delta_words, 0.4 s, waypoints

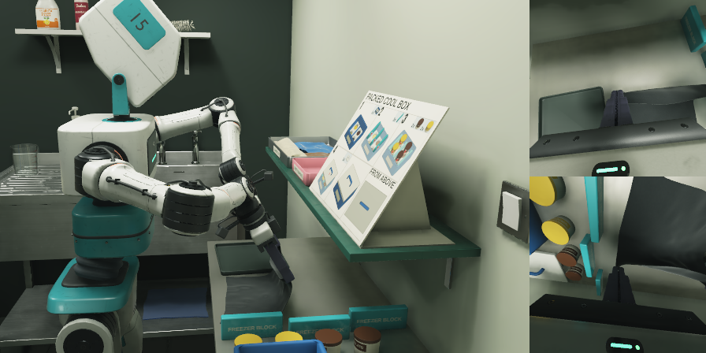R 67 547 1174, 49 87 7, -14 0 99, 2. L 38 548 1407, 49 87 7, 14 0 -99, 2. Base. Camera 673, 0 24 97, 100 -1 0

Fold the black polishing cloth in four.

R left 50 near 10 tipright 1 open 1 L left 40 down 5 near 5 tipright 1 close 2 B500500500
